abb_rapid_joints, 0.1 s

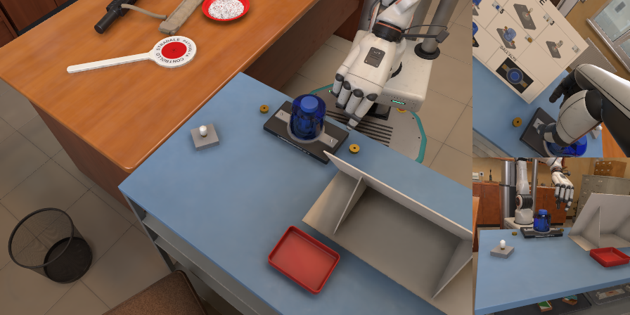R joints -2 -20 121 -28 47 4, 537 -11 154, 5 -9 -99, 99 -14 7, 36, tips 21 27 177, 21 106 178, 9 62 105, -14 57 94, -30 56 85. Torso joints 311. Base. Camera 1239 -5 926, -50 -26 -82, -39 92 -5
MoveAbsJ [-1.7,-19.6,120.7,-28.0,46.5,4.5], vmax, fine, tool0;
g_MoveTo 35.9;
Set_thumb [21.5,26.9,176.6];
Set_index [21.3,106.3,178.2];
Set_middle [8.7,62.0,105.3];
Set_ring [-13.9,57.0,94.0];
Set_little [-30.0,55.6,85.0];
Set_torso [310.8];
Set_base [0.0,0.0,0.0];

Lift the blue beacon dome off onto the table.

MoveAbsJ [7.2,-20.7,119.3,-10.8,47.1,-8.6], vmax, fine, tool0;
g_MoveTo 36.0;
Set_thumb [21.3,26.7,176.6];
Set_index [21.4,105.6,178.2];
Set_middle [8.7,62.2,104.9];
Set_ring [-14.0,57.0,94.1];
Set_little [-29.6,55.7,85.0];
Set_base [0.0,0.1,0.0];
